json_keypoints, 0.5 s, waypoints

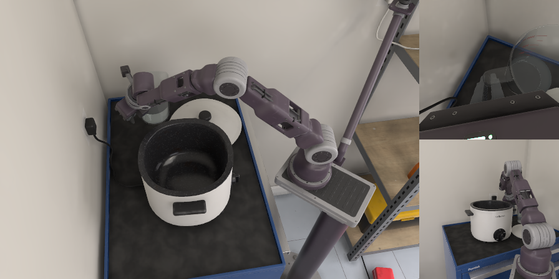R 669 172 71, 49 -9 -87, -12 -99 4, 11. Camera 5 650 932, 36 -50 -79, -81 -59 0
{"arm": {"points": [610.0, 183.8, 175.1, 670.7, 187.7, 70.6, 666.9, 157.3, 71.7]}}

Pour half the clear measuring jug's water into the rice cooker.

{"arm": {"points": [610.0, 183.8, 200.1, 670.1, 182.5, 95.8, 667.6, 162.4, 96.5]}}
